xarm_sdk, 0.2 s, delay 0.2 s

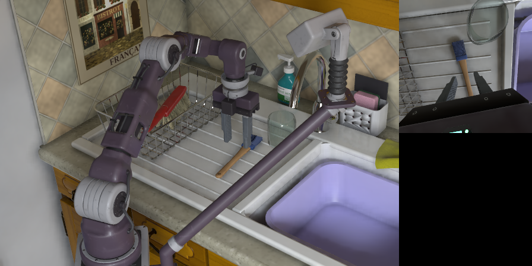R 508 -314 964, 0 0 -100, -62 -79 0, 48. Camera -937 -164 1932, 84 -3 -54, -8 -99 -6
arm.set_servo_cartesian([508.4, -314.2, 964.2, -179.9, 0.0, -38.1])
arm.set_gripper_position(368)

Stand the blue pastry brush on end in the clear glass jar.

arm.set_servo_cartesian([507.8, -313.3, 951.8, -180.1, -0.2, -38.1])
